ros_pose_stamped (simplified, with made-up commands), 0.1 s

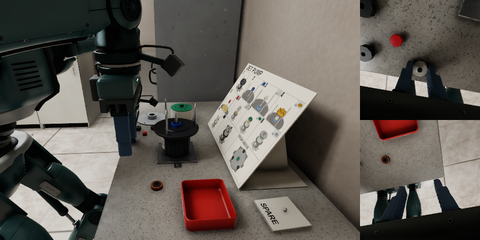R 392 -266 217, 0 1 -100, 1 -100 -1, 50. L 335 127 15, 0 1 -100, 1 -100 -1, 25. Base. Camera 462 -614 404, 6 92 -40, 100 -6 0
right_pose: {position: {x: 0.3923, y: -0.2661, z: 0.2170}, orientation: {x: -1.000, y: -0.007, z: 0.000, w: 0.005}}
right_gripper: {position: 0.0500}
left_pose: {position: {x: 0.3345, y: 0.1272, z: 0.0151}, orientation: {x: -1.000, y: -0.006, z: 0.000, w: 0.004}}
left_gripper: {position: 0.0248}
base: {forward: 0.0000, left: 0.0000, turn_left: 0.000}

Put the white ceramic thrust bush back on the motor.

right_pose: {position: {x: 0.3922, y: -0.2661, z: 0.2171}, orientation: {x: -1.000, y: -0.007, z: 0.000, w: 0.005}}
left_pose: {position: {x: 0.3359, y: 0.1257, z: 0.0586}, orientation: {x: -1.000, y: -0.006, z: -0.001, w: 0.003}}
left_gripper: {position: 0.0000}
base: {forward: 0.0001, left: 0.0000, turn_left: 0.000}
